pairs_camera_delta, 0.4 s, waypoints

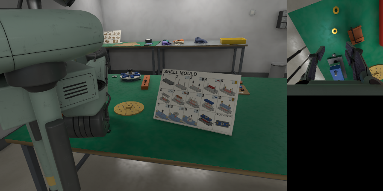R -529 13 1061, 5 93 38, 49 -35 80, 61. Base. Camera 552, -5 -92 -38

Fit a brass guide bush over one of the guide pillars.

position x=+1 y=-1 z=+0 | base forward=-46 left=+67 turn_left=-3.1
